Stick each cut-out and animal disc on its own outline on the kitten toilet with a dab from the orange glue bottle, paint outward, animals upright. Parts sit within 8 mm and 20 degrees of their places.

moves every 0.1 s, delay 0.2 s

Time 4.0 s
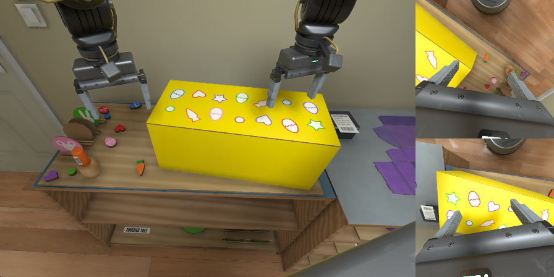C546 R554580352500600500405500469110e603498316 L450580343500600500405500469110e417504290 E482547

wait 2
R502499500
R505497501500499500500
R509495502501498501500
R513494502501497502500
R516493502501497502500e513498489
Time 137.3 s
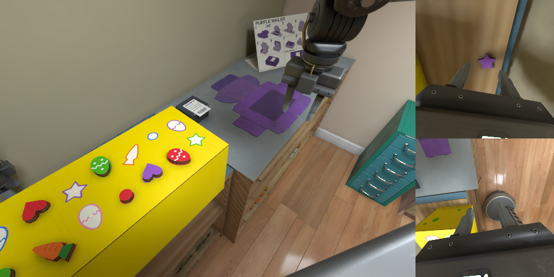C546 R557586346500600500581500441050e610504316 L349651327500600500434500575063e365555273 E482547

L500502501
L499506502
L498516502
L499524501
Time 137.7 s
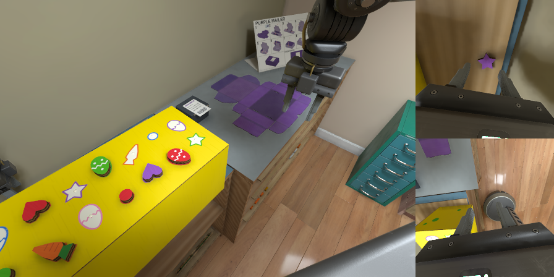C546 R557586346500600500581500441050e609504316 L349652327500600500434500575063e366556274 E482547

L500529501
L499527501
L500520500
L500512500
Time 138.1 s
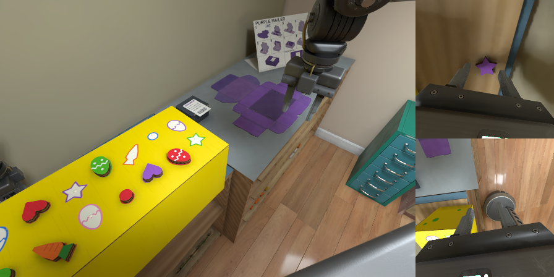C546 R558586346500600500581500441050e610504316 L348663328500600500434500575063e369564276 E482547

hold
L500501500
hold
L500500500500500500479
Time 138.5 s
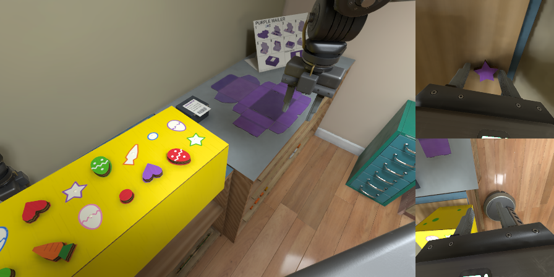C546 R557586346500600500581500441050e610504316 L348666328500600500434500575063e370567277 E482547

hold
hold
hold
L500500500500500500494
hold
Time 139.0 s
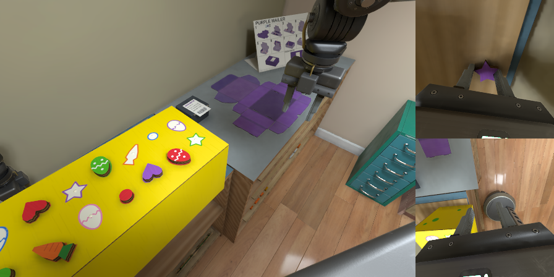C546 R557586346500600500581500441050e610504316 L348666328500600500434500575045e370567277 E482547

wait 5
L499500499
hold
hold
hold
L501494500
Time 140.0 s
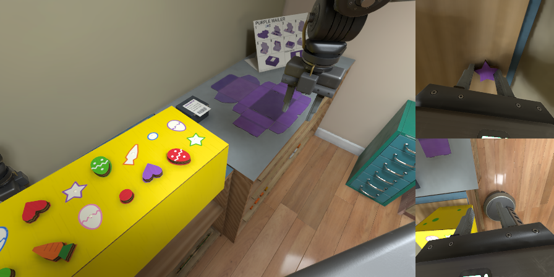C546 R557586346500600500581500441050e610504316 L348666328500600500434500575045e370567277 E482547

L501487500
L500470501
L500456499
L501443500
L503440498499501500500e494458492
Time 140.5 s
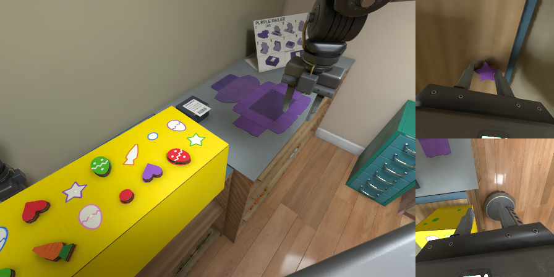C546 R558586346500600500581500441050e610504316 L348658328500600501434499575045e367559274 E482547

L513437496499505500500e493454488
L527438492499510500500e492455483
L545440486499516499500e492456478
L559438482500522499500e496452478
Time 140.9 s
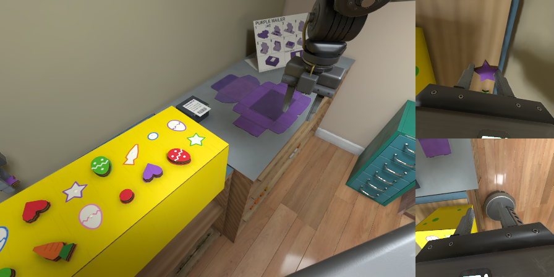C546 R558586346500600500581499441050e610504316 L351634327499600500438499578045e363541268 E482547

L566439478500525499500e503449482
L569439478499526500500e513444487
L570448477499526500500e518450492
L569460478499526499500e518463497
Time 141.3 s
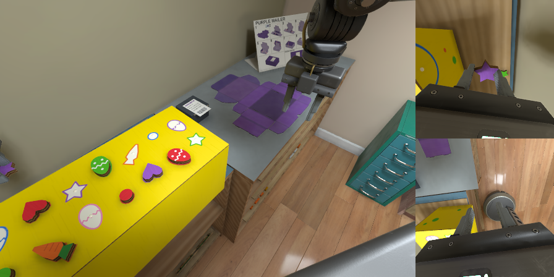C546 R558585346501600500581499441050e610504316 L375609320500600501464499593045e364521261 E482547

L570476478499526499500e517476504
L568490478499526499500e519484512
L565499479499524499500e521489517
L561501481499522499500e522491519
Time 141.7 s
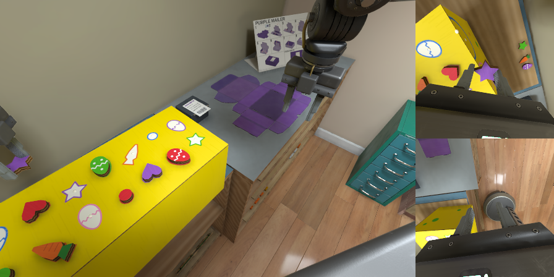C546 R557586346500600500581500441050e609504316 L402594311499600501499499600045e370509261 E482547

L544505487499516499500e517497517
L527508492499510499500e511501513
L512507496
L503503499
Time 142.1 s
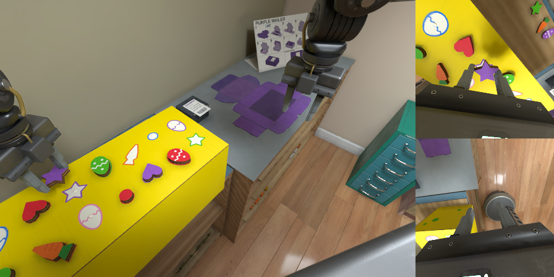C546 R557586346500600500581500441050e609504316 L422595304499600500526500597045e377506267 E482547

hold
hold
hold
hold
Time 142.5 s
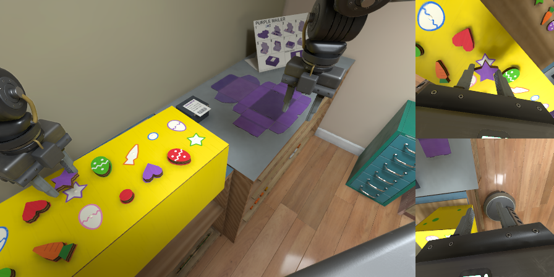C546 R558586346501600500581500441050e610504316 L425597303500600500528500596045e378507268 E482547

L500504500500501500500
L500509500
L500518500
L500524500
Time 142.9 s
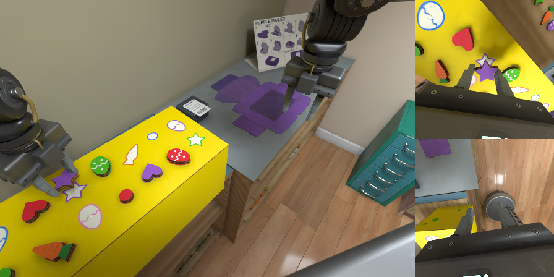C546 R557586346500600500581500441050e609504316 L424597303500600500528500596045e378508269 E482547

L500522500
L500513500
L500506499
L500501499500500500510
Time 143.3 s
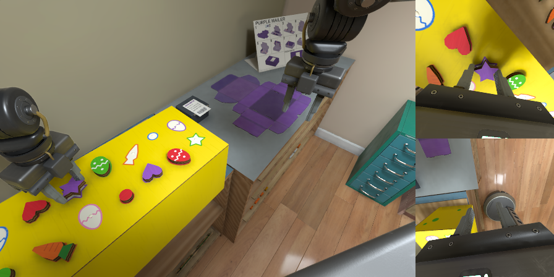C546 R557586346500600500581500441050e610504316 L425606303500600500528500596045e377513272 E482547

hold
hold
hold
hold
